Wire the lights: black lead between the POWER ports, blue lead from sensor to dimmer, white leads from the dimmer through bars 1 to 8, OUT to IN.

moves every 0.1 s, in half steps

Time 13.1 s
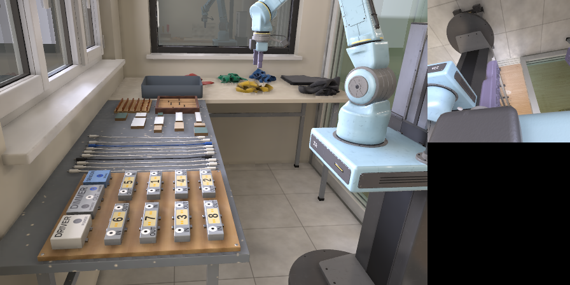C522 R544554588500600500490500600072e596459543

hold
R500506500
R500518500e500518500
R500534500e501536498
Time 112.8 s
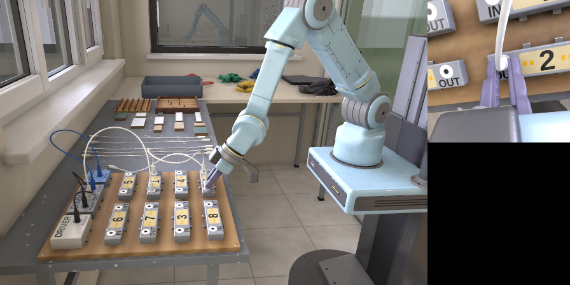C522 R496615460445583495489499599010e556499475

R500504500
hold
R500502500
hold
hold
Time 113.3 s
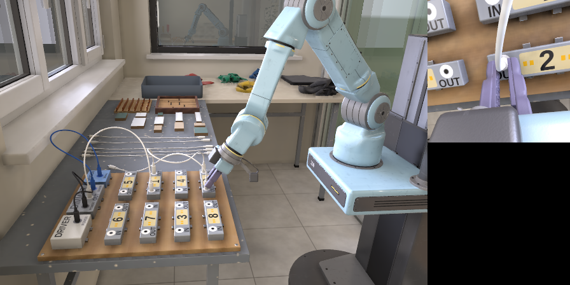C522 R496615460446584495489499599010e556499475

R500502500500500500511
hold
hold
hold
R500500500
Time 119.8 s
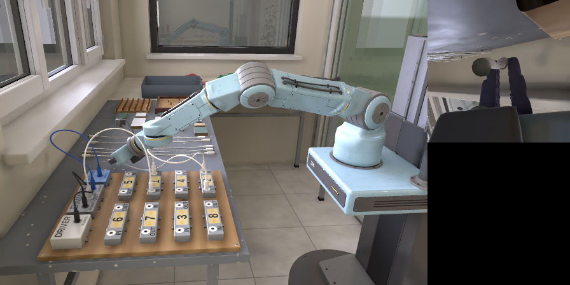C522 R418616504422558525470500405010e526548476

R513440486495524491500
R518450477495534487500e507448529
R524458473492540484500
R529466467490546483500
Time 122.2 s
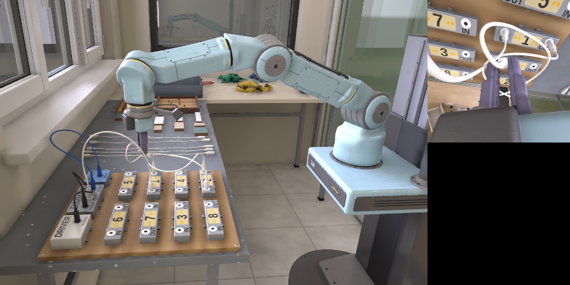C522 R456588451498600499453500588010e533530474

R523502455491556522500
R524500454493560523500e559448449
R522502457496560524500
R523504455498558525500
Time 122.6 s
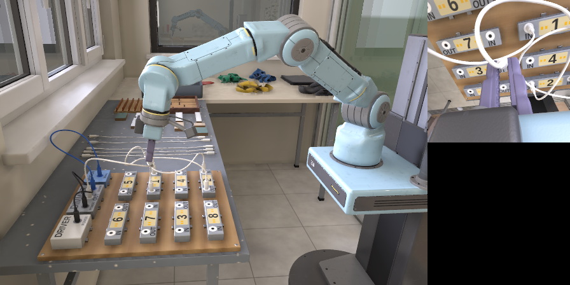C522 R461588441480598499495500600010e546518463

R524504458503560525500
R524504458505560524500
R528504455507558525500
R530506454510560524500
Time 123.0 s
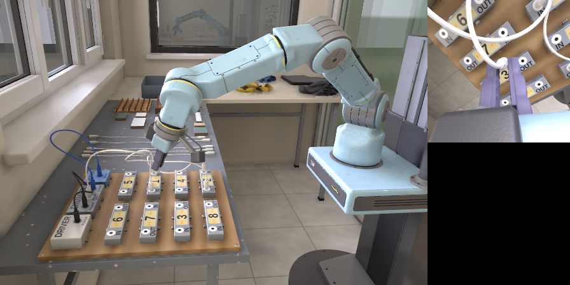C522 R467589432465592515539500592010e559518447

R539514443510558522500
R546522433513558521500
R550530428514554519500
R548542431513546514500
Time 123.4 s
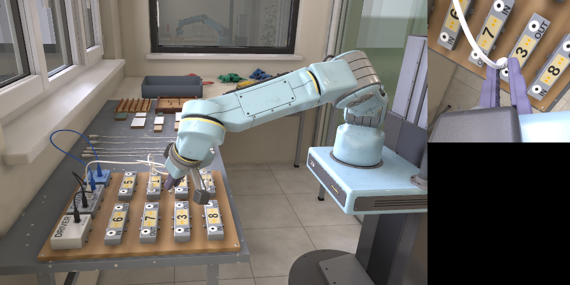C522 R477595417463584539573501568010e569534429

R534556451510532508500
R518564473507518505500
R506554492501508503500
R503538497
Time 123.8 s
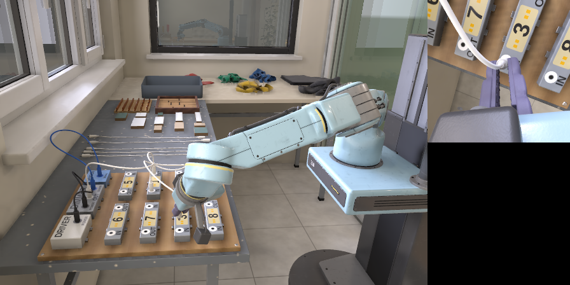C522 R481606412465581547581501558010e570549424

R502518501
hold
hold
hold
R498508499503500499500
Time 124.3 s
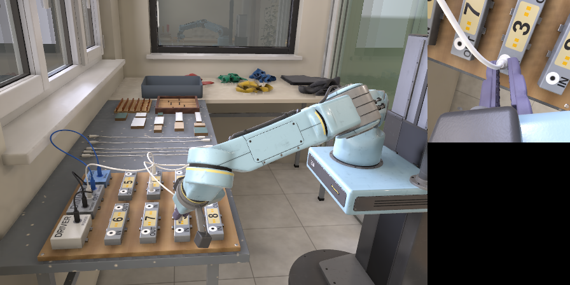C522 R481608412465581547581501558010e570549423

R496516498503502499500
R498524499
R500524500
R500524500
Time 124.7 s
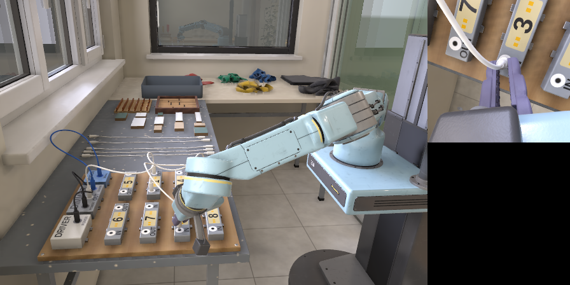C522 R481612412466581548582500558010e569553423

R499524502
R499528502
R497532501
R497528501
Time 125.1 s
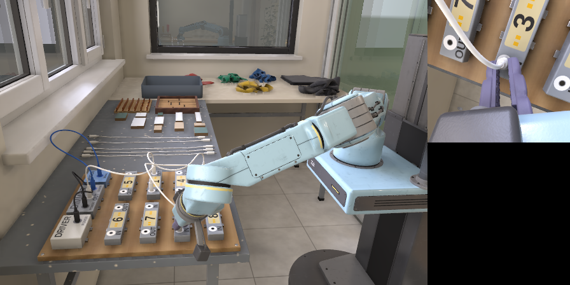C522 R481615412466580548582500558010e568555423

hold
R497514501
R497504501
R497502501
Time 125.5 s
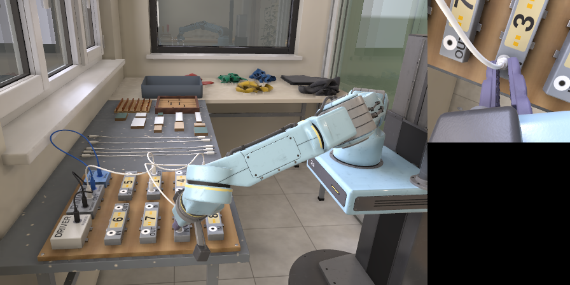C522 R481615412466581548582500558010e569555423

hold
hold
R500500500500500500500
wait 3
R498500499500500500511
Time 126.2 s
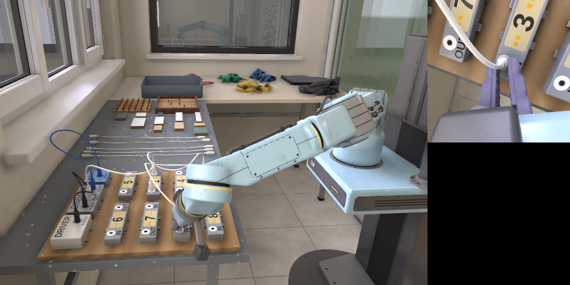C522 R481615412466581548582500558010e569554423

R498502499
R498502499498500499500
hold
R498498499
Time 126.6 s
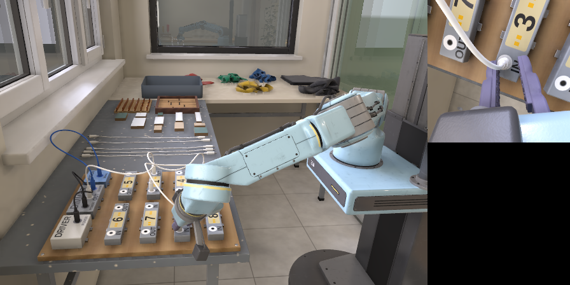C522 R481615412466581548582500558021e568554424

hold
R499492497
R501476492
R503454488
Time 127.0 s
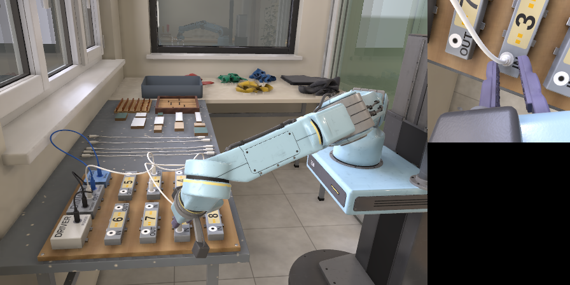C522 R481611411466581548582500558021e568554424

R507430490
R509418499496496498500
R508424523490492493500
R507446551484486487500
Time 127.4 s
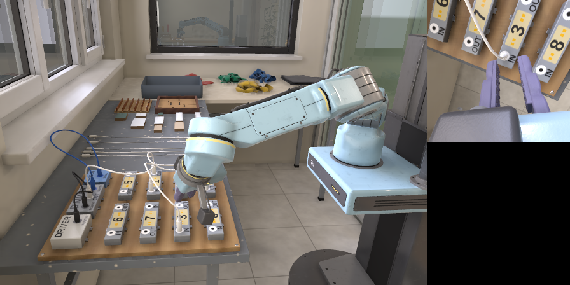C522 R482595413467585542579500561021e571541426

R508474575478480480500
R512492590473478476500
R512500601472476473500
R513502612470472468500
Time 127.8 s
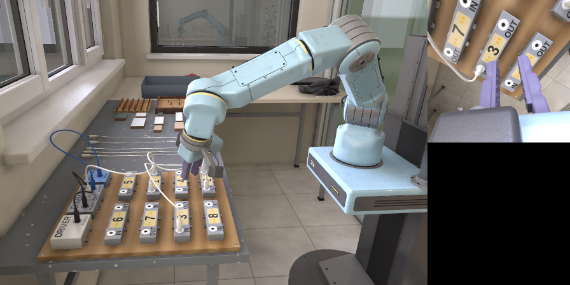C522 R485594434479596519567500575021e570518439

R515500615471470466500e450424609
R515500615474470465500
R516500617477472462500
R515498624478472460500
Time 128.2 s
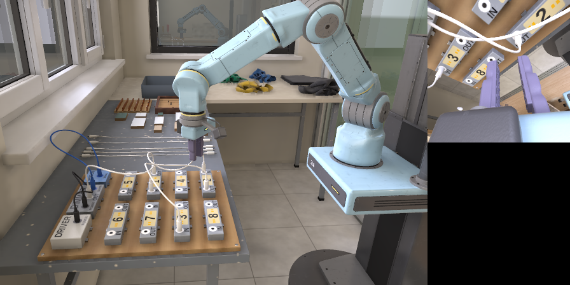C522 R488594460505600497549500587021e558504463

R517500620480470459500
R517504618483470458500
R516510622484470456500
R517516620486470457500
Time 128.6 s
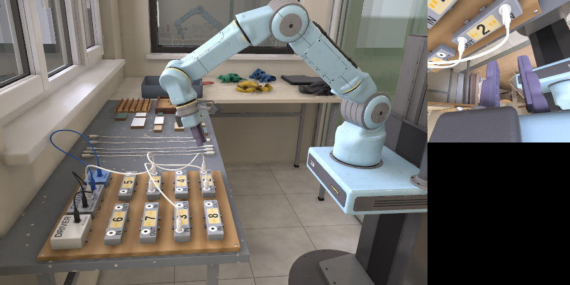C522 R492595486537592489528500596021e545506485

R517520620490472457500
R516524622492472458500
R515526624495470456500
R516526622496472457500
